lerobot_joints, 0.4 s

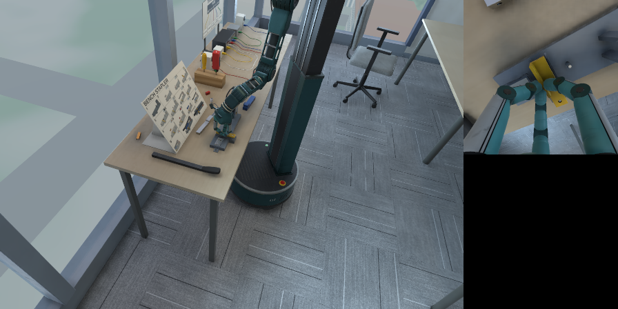R joints -46 8 90 -28 -71 -134, 387 247 54, -3 -2 -100, -100 -3 3, 2, tips 0 -7 152, 12 7 152, -7 4 151. Torso joints 763. Base. Camera 635 1296 1024, -19 -66 -72, -98 21 7
{"j1.pos": -45.9, "j2.pos": 8.4, "j3.pos": 89.6, "j4.pos": -28.0, "j5.pos": -71.2, "j6.pos": -133.8, "grip.pos": 2, "thumb_x.pos": 0.0, "thumb_y.pos": -6.5, "thumb_z.pos": 152.1, "index_x.pos": 12.1, "index_y.pos": 7.0, "index_z.pos": 151.6, "middle_x.pos": -6.8, "middle_y.pos": 4.0, "middle_z.pos": 151.2, "t1.pos": 762.8, "forward.pos": 0.0, "left.pos": 0.0, "turn_left.pos": 0.0}

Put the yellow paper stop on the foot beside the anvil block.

{"j1.pos": -46.0, "j2.pos": 8.4, "j3.pos": 86.5, "j4.pos": -28.6, "j5.pos": -68.5, "j6.pos": -132.2, "grip.pos": 0, "thumb_x.pos": 0.0, "thumb_y.pos": 0.3, "thumb_z.pos": 148.5, "index_x.pos": 3.8, "index_y.pos": 1.8, "index_z.pos": 146.8, "middle_x.pos": 0.8, "middle_y.pos": -0.7, "middle_z.pos": 146.5, "t1.pos": 762.8, "forward.pos": 0.0, "left.pos": 0.0, "turn_left.pos": 0.0}
